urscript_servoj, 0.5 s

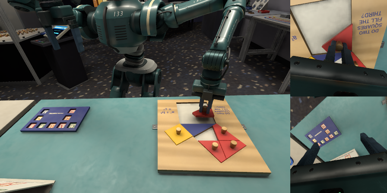R joints 117 8 -89 82 -64 98 -104, 415 29 317, 0 0 -100, 0 100 0, 110. L joints 29 110 -60 116 94 -56 11, 265 501 45, 0 1 -100, 0 100 1, 16. Torso joints 370. Base. Camera 768 501 449, -72 -38 -57, -42 91 -8
servoj([2.0359, 0.1409, -1.5477, 1.4290, -1.1233, 1.7164, -1.8136]) # right
rq_move(0) # right
servoj([0.5061, 1.9247, -1.0459, 2.0329, 1.6399, -0.9836, 0.1847]) # left
rq_move(217) # left
set_torso([0.370])
set_base([0.000, 0.000, 0.0000])

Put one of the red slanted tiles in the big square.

servoj([2.0359, 0.1412, -1.5479, 1.4300, -1.1236, 1.7158, -1.8133]) # right
servoj([0.4961, 1.8526, -1.0006, 1.9372, 1.6366, -1.0391, 0.1745]) # left
rq_move(233) # left
